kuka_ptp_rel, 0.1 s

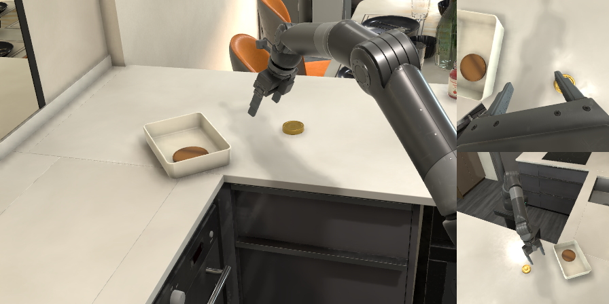R joints 37 41 -17 67 27 51 -36, 621 -542 101, 40 -19 -90, -41 -91 1, 87. Camera 180 960 850, 30 -82 -49, -95 -31 -7

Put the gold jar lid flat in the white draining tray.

PTP_REL {A1 1.81, A2 -0.29, A3 0.40, A4 2.19, A5 2.17, A6 -2.65, A7 -2.27}
